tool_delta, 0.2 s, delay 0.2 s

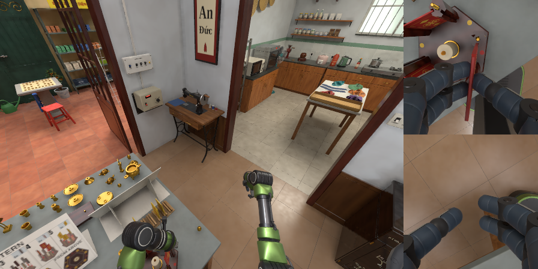R 275 813 508, 13 99 4, 34 -1 -94, 16, tips 0 -17 145, 12 16 147, -12 16 147. L -151 779 230, -10 98 14, 99 9 5, 0, tips 0 8 145, 12 -7 146, -12 -7 146. Base. Head -6 38. Camera 1841, 0 61 79, 100 0 0

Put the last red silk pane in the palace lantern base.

R500500500500500500501t500500500i500500500m500500500 L494503542t500486494i500514494m500513494 B500500500
